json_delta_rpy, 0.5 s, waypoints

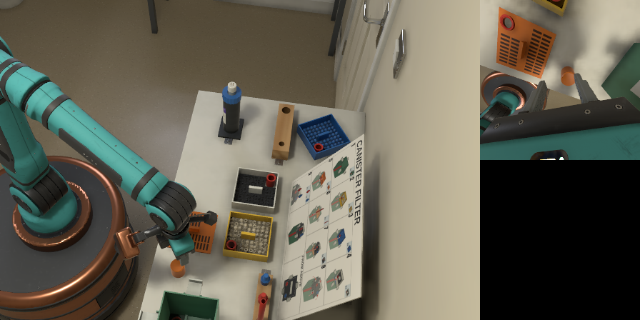R 448 -429 80, 0 1 -100, 23 -97 0, 54. Camera 424 -1009 1294, 16 55 -82, 97 -24 3

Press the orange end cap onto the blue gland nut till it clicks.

{"arm": {"position": {"x": -10.2, "y": -19.3, "z": -19.5}, "rotation": {"roll": -0.4, "pitch": 0.3, "yaw": -0.1}}}
